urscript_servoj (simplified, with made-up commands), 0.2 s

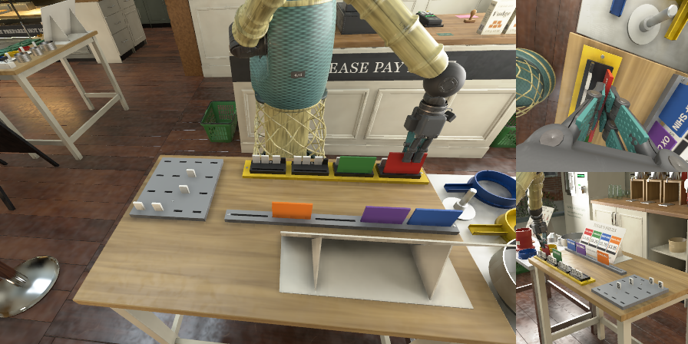R joints 131 -16 47 88 -41 -51 167, 667 292 891, 11 -3 -99, 99 -11 12, 4. Torso joints 544. Base. Camera 1239 -171 1408, -72 -2 -69, 2 100 -6
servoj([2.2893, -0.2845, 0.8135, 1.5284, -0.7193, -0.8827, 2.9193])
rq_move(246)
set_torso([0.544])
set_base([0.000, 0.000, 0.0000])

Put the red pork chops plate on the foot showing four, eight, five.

servoj([2.2443, -0.2560, 0.8293, 1.4904, -0.6776, -0.9324, 2.8753])
rq_move(255)
set_base([0.000, 0.000, 0.0004])
